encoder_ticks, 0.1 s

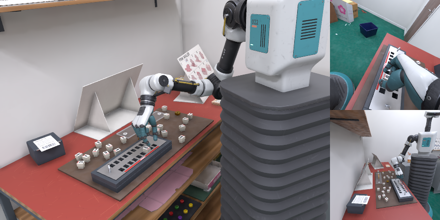R joints -3 23 116 47 -81 -12, 387 -226 96, -17 21 -96, 86 50 -4, 14, tips 15 26 124, 15 67 126, 7 43 74, -10 40 66, -22 39 59. Torso joints 444. Base. Camera 648 691 637, -31 -86 -40, -93 37 -7
2013,2306,3369,2586,1122,1912,14,15,26,124,15,67,126,7,43,74,-10,40,66,-22,39,59,444,0,0,2048

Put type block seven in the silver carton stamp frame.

2014,2307,3365,2587,1123,1910,14,15,26,124,15,67,126,7,44,74,-10,40,66,-21,40,60,444,-22,28,2031
